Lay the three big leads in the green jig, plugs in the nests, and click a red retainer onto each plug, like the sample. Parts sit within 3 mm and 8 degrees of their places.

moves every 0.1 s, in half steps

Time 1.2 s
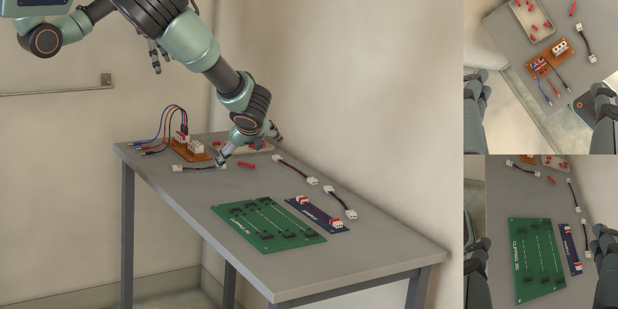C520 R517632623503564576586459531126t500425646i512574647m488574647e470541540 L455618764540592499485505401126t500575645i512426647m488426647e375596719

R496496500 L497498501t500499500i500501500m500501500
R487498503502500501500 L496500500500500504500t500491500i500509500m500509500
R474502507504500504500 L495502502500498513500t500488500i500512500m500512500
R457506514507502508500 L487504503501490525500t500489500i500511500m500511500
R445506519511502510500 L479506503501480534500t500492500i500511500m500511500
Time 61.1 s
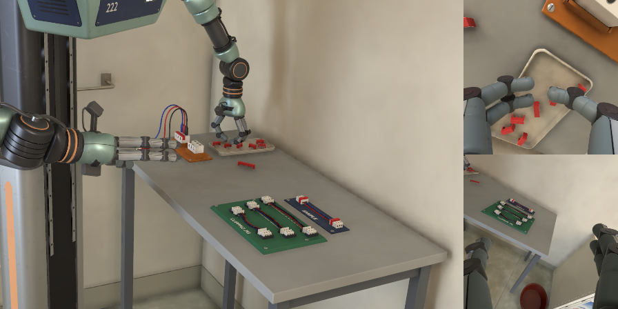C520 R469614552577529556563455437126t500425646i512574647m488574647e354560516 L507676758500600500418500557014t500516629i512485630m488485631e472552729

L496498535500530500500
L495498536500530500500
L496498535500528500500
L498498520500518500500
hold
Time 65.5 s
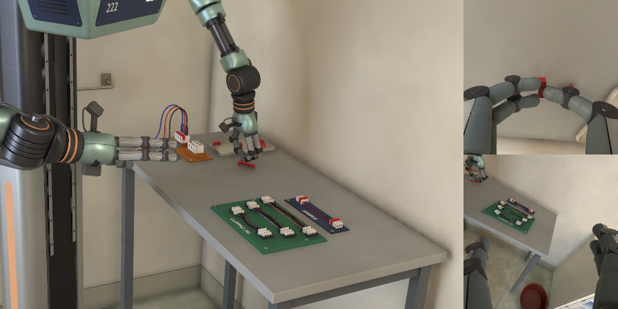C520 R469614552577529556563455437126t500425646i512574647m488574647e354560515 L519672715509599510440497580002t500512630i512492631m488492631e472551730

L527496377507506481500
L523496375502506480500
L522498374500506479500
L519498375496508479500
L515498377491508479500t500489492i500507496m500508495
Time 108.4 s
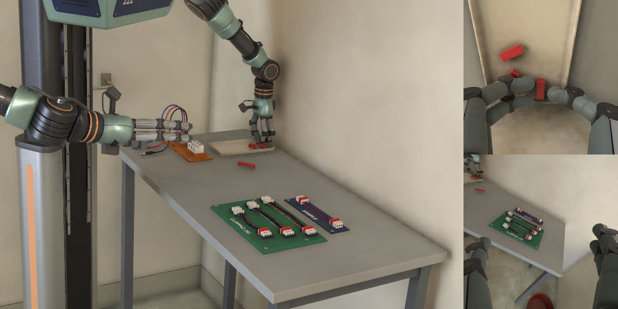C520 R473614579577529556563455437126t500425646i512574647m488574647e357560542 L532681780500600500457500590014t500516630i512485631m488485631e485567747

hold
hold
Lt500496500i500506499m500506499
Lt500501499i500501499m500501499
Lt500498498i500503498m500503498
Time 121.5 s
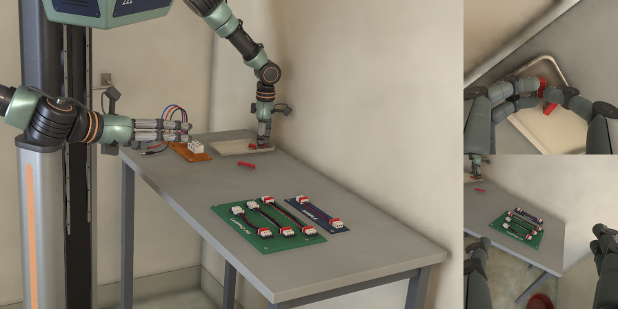C520 R473614578577529556563455437126t500425646i512574647m488574647e357560542 L533680771501600500485500401003t500511629i512491630m488491630e482565749

Lm500504498
L502494501
L502482501t500494497i500505498m500505498
L502468497505500499500
L501458487516504493500t500493495i500506497m500506497
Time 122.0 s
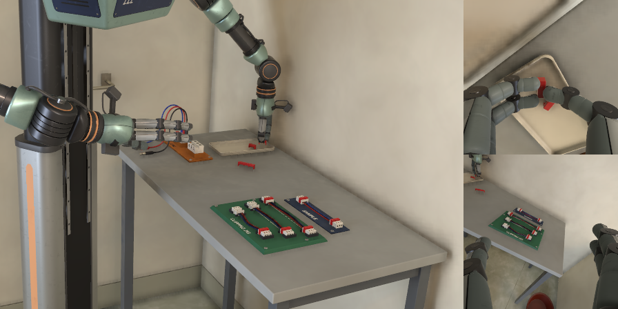C520 R473614579577529556563455437126t500425646i512574647m488574647e357560542 L533676771502600504485504401003t500511630i512491631m488491631e482561751

L495462469520512489500
L494474455520520489500t500491494i500507496
L492484449520526489500
L493486443523530488500t500490494i500508496m500507496
L493486427525540489500
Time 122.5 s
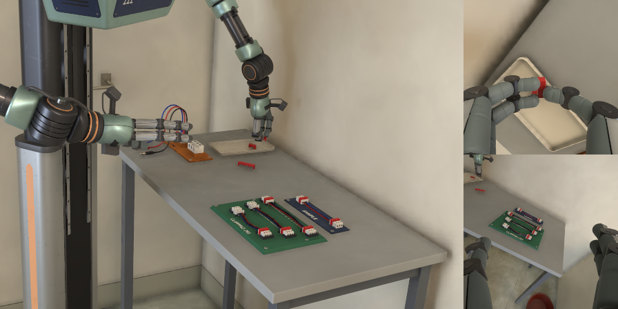C520 R473614578577529556563455437126t500425646i512574647m488574647e357560542 L532671760514597520468523408003t500511630i512491631m488491630e481548757

L493484415524548491500
L494484402521556496500
L492484389517562503500
L493488380512564507500
L493490380508564509500
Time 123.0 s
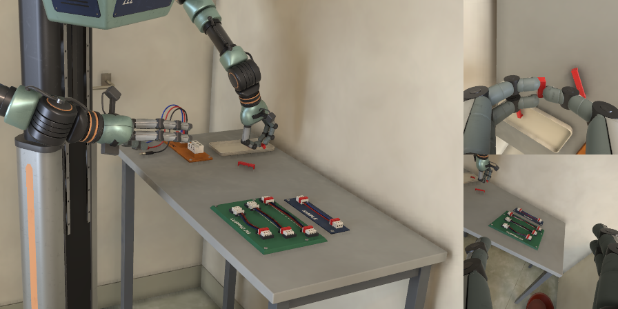C520 R473614578577529556563455437126t500425646i512574647m488574647e357560542 L530667730529593524425537445003t500511630i512491631m488491631e469558754

L492494378507566508500
L491494379507566508500
L490496377506568506500
L490498377504568505500
L491500379505568503500
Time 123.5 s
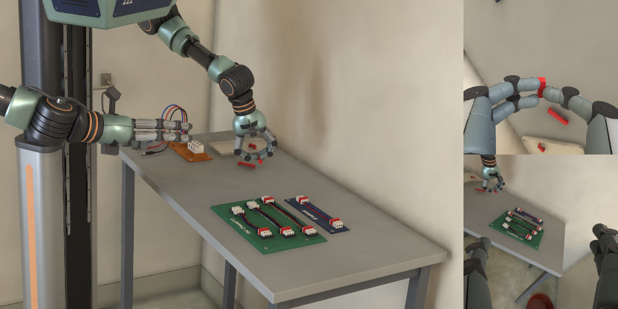C520 R473614578577529556563455437126t500425646i512574647m488574647e357560542 L528666698534594510406534500003t500511630i512491631m488491631e451578737

L494500379503570502500
L494504379504574505500
L494506379505576507500
L494510386507576516500
L496512394510576527500
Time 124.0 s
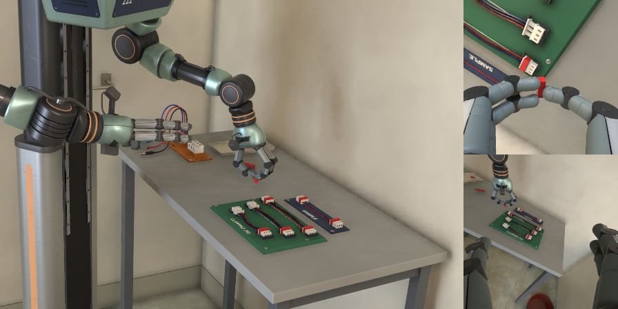C520 R473614578577529556563455437126t500425646i512574647m488574647e357560542 L527668669529596495421527555003t500511630i512491631m488491631e441593708

L500514412513568533500
L499516433515556534500
L500522456514540529500
L501526475510524522500
L501520491505512512500
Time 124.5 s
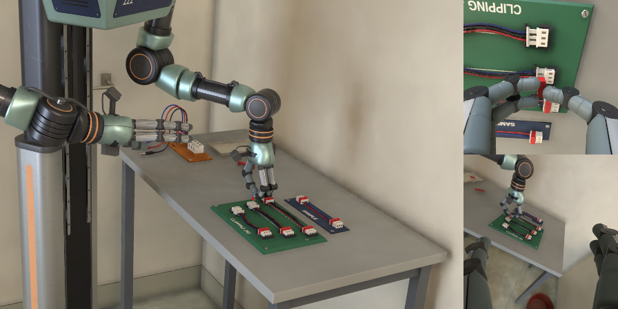C520 R473614578577529556563455436126t500425646i512574647m488574647e357560542 L526674653500600500450500587003t500511630i512491631m488491631e454602686

hold
L498500503500500500500
hold
hold
L500502500500498500500
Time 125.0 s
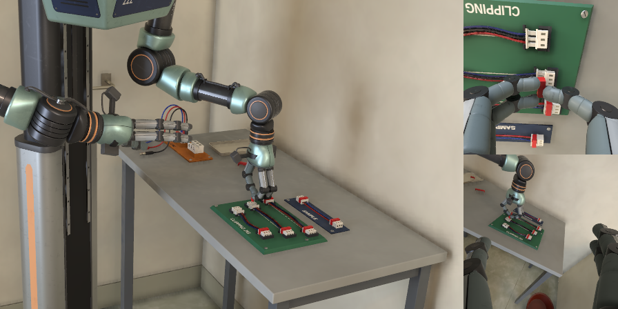C520 R473614578577529556563455437126t500425646i512574647m488574647e357560542 L526674653499600500450500587003t500511630i512491631m488491631e455602685

L496506500
L493508500501496498500
L493510500
L497510501
L499510502
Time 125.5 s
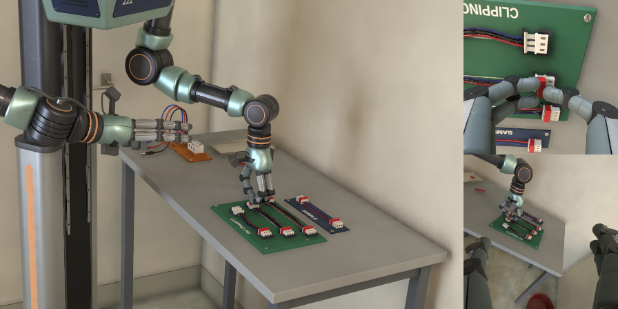C520 R473614578577529556563455437126t500425646i512574647m488574647e357560542 L525677652500600500449500586003t500511630i512491631m488491631e454602684

L501510503
L499510502
L499506502
L499502502
hold
hold
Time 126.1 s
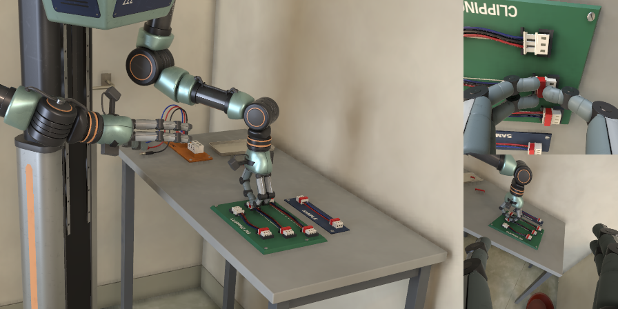C520 R473614578577529556563455437126t500425646i512574647m488574647e357560542 L525678652500600500449500586003t500511630i512491631m488491631e454602684

L499504502t500488491i500510494m500509495
L499510502t500483487i500514491m500514492
L499512502t500483486i500515490
L499512502t500482486i500516490m500515491
L499512502t500483487
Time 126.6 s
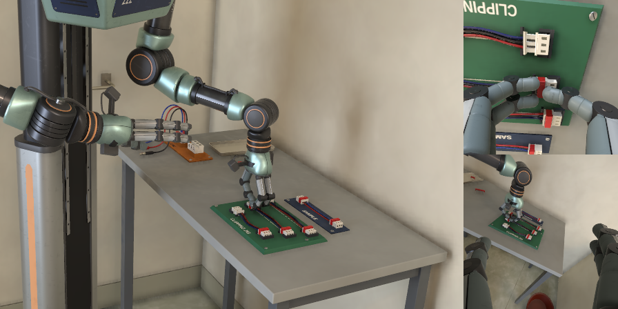C520 R473614578577529556563455437126t500425646i512574647m488574647e357560542 L525679652500600500449500586003t500511629i512490631m488490631e454602684

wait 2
L498504503
L498498503t500486491i500513493m500512494
Lt500495497i500505498m500504498
L499498502t500501500i500499500m500499500
Lt500503500i500498500m500498500
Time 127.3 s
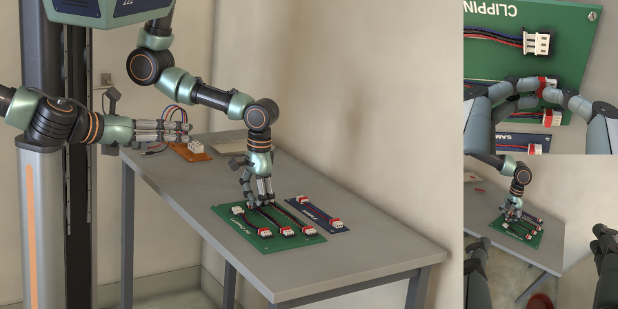C520 R473614578577529556563455437126t500425646i512574647m488574647e357560542 L525679652500600500449500586003t500511630i512491631m488490631e454602684

Lt500504500i500496500m500496500
Lt500505500i500495500m500495500
hold
hold
hold
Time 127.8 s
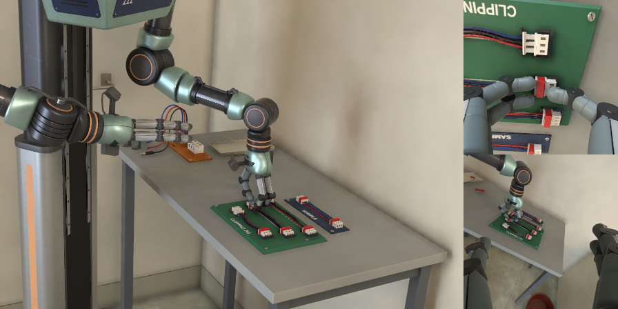C520 R473614578577529556563455437126t500425646i512574647m488574647e357560542 L524679652500600500449500586014t500516629i512485631m488485631e454602684

hold
L501498503
L501488503
L499474502
L501452503
L501436510
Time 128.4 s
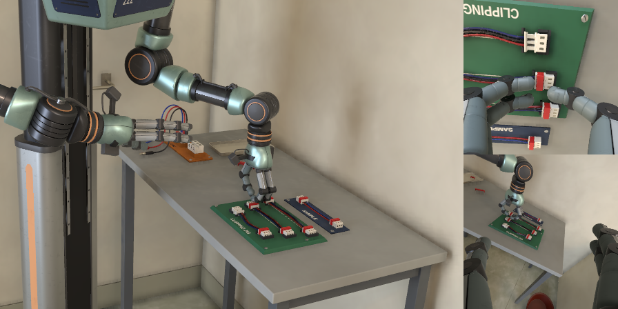C520 R473614578577529556563455437126t500425646i512574647m488574647e357560542 L524675653500600500449500586014t500516629i512485631m488485631e453601684

L503434534
L506446559
L506480554
L504514533
L501520514
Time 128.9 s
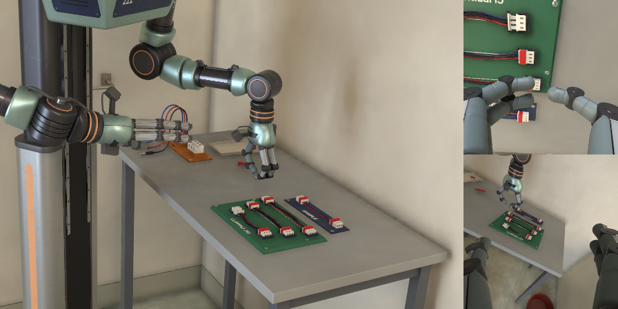C520 R473614578577529556563455437126t500425646i512574647m488574647e357560542 L526664662500600500449500586014t500516629i512485631m488485631e455600697

hold
hold
hold
L500500500
hold
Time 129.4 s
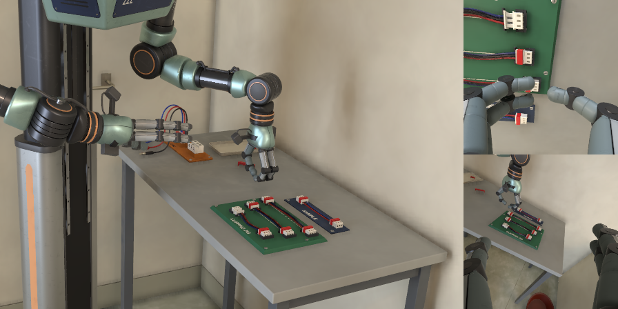C520 R473614578577529556563455437126t500425646i512574647m488574647e357560542 L526666663500600500449500586014t500516629i512485631m488485631e455600698

B498497500
B491487500
B483476500
B479471500
B483476500
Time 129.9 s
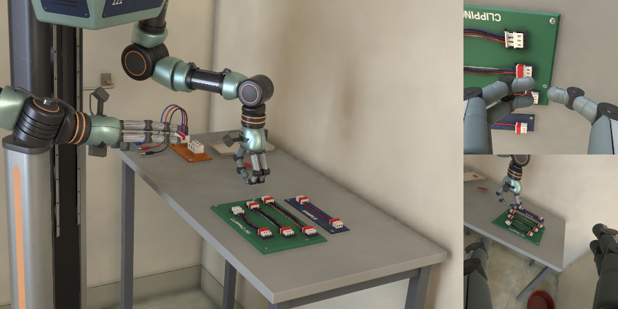C520 R465614574577529556563455437126t500425646i512574647m488574647e349560537 L518666658500600500449500586014t500516629i512485631m488485631e446600693

B491488500
hold
hold
hold
hold
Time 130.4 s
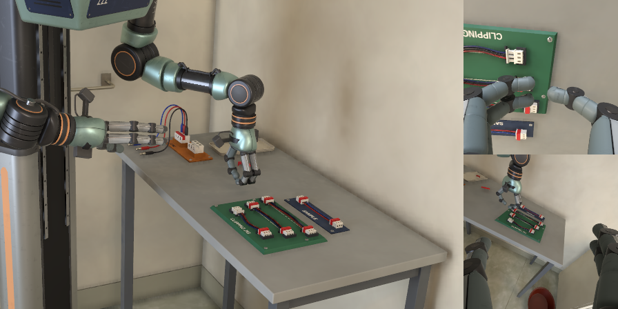C520 R462614572577529556563455437126t500425646i512574647m488574647e346561536 L514666657500600500449500586014t500516629i512485631m488485631e443600691

hold
hold
hold
hold
hold
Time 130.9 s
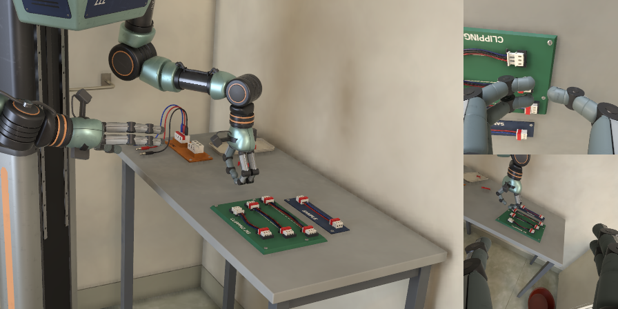C520 R461614571577529556563455436126t500425646i512574647m488574647e346560536 L513665656500600500449500586014t500516629i512485631m488485631e443600691

hold
L501490510498502492500
L504480521497504482500
L507480543496512470500
L515486566499520462500
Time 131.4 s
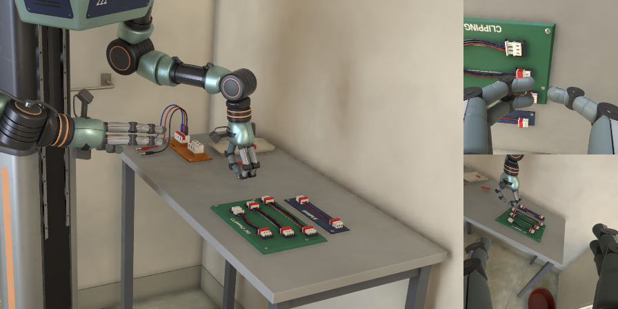C520 R461614571577529556563455437126t500425646i512574647m488574647e346560536 L515663661512599498453507588014t500516629i512485631m488485631e439597699

L520494590509526464500
L524498606518528469500
L526498614524528482500
L524500618527528493500
L522502621530528501500
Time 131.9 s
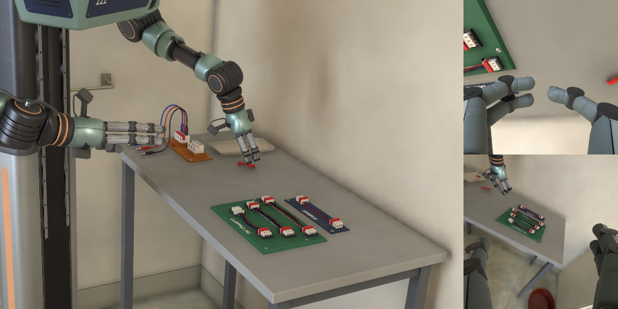C520 R461614572577529556563455437126t500425646i512574647m488574647e346560536 L522662689534594507478501598014t500516629i512485631m488485631e443579729

L518504621528526507500
L514504624527526509500
L511506622525526509500
L507506620524526511500
L506506621524528511500
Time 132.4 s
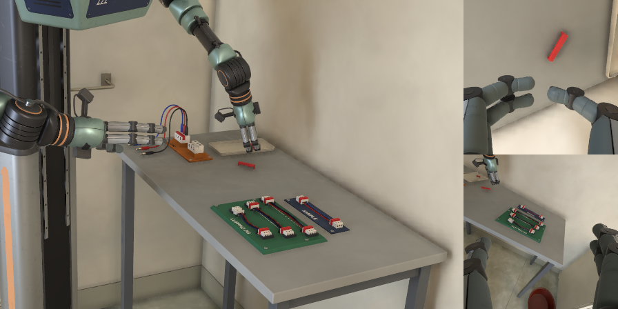C520 R461614572577529556563455437126t500425646i512574647m488574647e346560536 L525664721530593521503477597014t500516629i512485631m488485631e461557747

L505508620523530513500
L505512620522532515500
L502514621515534518500
L499516615508534523500
L500514588500528523500
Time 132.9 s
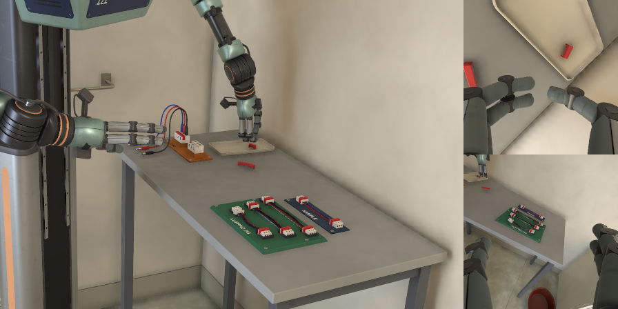C520 R461614572577529556563455437126t500425646i512574647m488574647e346560536 L526667753523594527535466587014t500516629i512485631m488485631e471546751

L500512560492522521500
L501508542489518519500
L500508539487516518500
L500510532485516519500
L500512528480514519500
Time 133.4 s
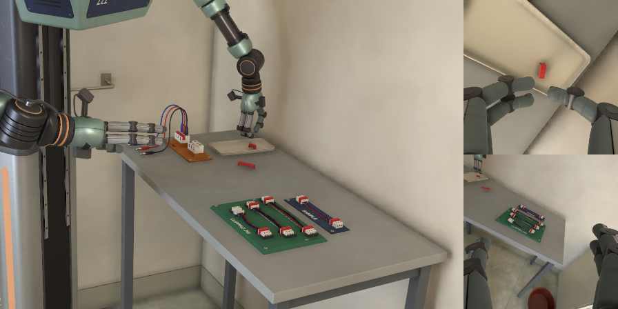C520 R461614572577529556563455437126t500425646i512574647m488574647e346560536 L526670766510599514554483582014t500516629i512485631m488485631e472550749

L500514523479514516500
L502518517483510513500
L500518507488508509500
L498512499493504505500
hold
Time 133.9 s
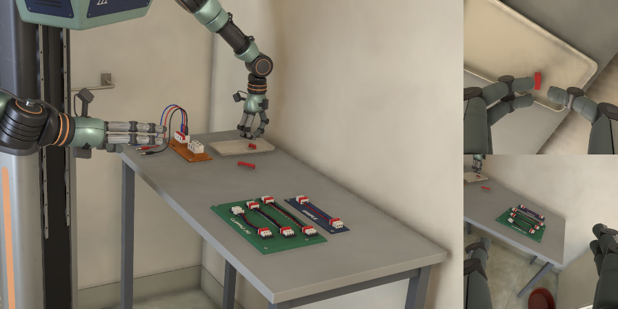C520 R461614572577529556563455437126t500425646i512574647m488574647e346560536 L526675769500600499561500579014t500516629i512485631m488485631e474562743

hold
hold
hold
hold
L499496497
L500496496
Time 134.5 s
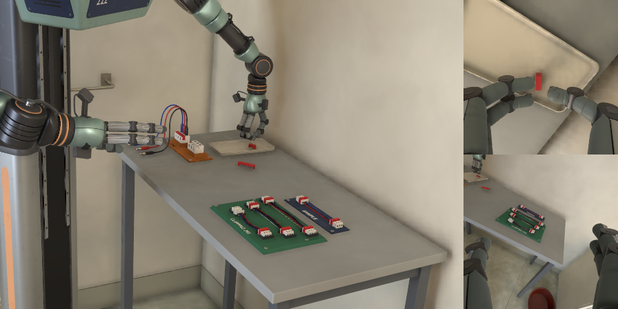C520 R461614572577529556563455437126t500425646i512574647m488574647e346560536 L526675769500600500561500579014t500516629i512485631m488485631e474562743

hold
hold
hold
L498510496500502500500
L497522494500504500500
L498526496
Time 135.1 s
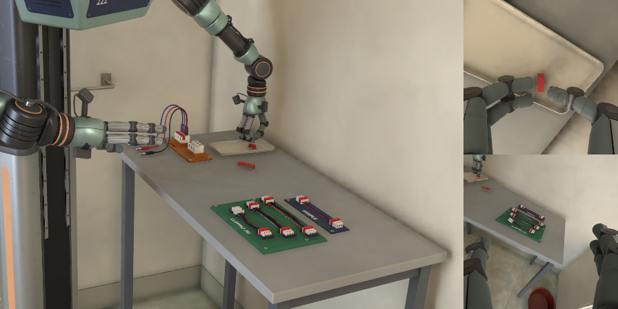C520 R461614572577529556563455437126t500425646i512574647m488574647e346560536 L525677768500600500562500578014t500516629i512485631m488485631e474565742

L499520497
L499512497
L498506499
hold
hold
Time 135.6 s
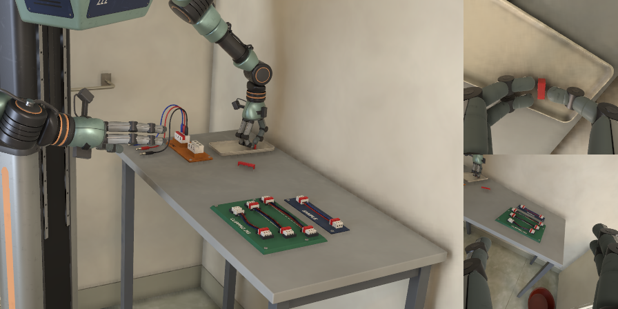C520 R461614572577529556563455437126t500425646i512574647m488574647e346560536 L525681768500600500563500578014t500516629i512485631m488485631e475569739

L501498498
Lt500494500i500506499m500506499
hold
hold
Lt500496500i500505500m500505500
Lt500500499i500501500m500501500
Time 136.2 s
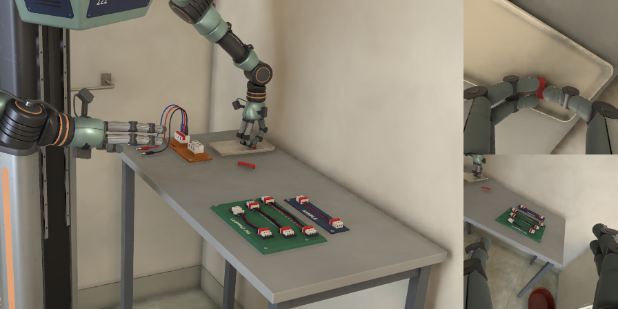C520 R461614572577529556563455437126t500425646i512574647m488574647e346560536 L525680768500600500563500578004t500511630i512491631m488490631e475569739

Lt500499498i500502499m500502499
hold
Lt500497499i500503499m500503499
hold
hold
L500488500
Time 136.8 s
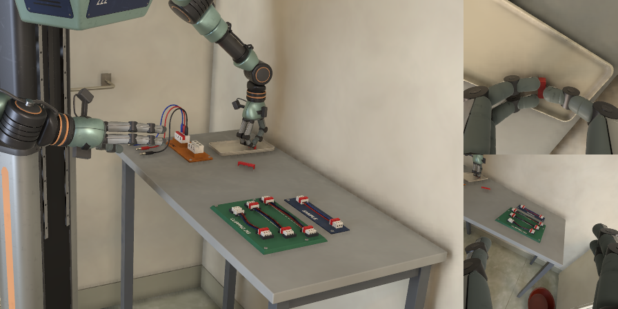C520 R461614572577529556563455437126t500425646i512574647m488574647e346560536 L525680768500600500563500578003t500512630i512491631m488491631e475569739

L500476500503500499500t500497498
L500464493511498493500t500496497i500503498
L495462476517496487500
L491470463519492483500t500495497i500504498m500504498
L492480454519490483500
